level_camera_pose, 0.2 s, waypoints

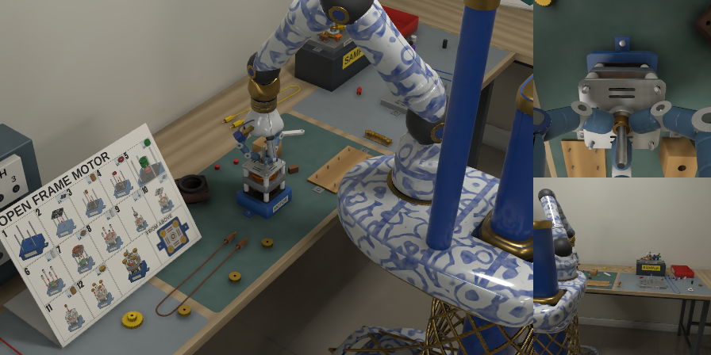R -7 1129 1521, 0 100 -2, -38 2 93, 16, tips 0 -16 131, 14 7 131, -14 8 131. Base. Camera 1257, 0 61 79, 100 0 0
R498782630500600498462502593016t500500500i500500500m500500500 B500500500

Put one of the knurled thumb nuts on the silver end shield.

R498776630500600498462502593025t500496500i504503501m497502501
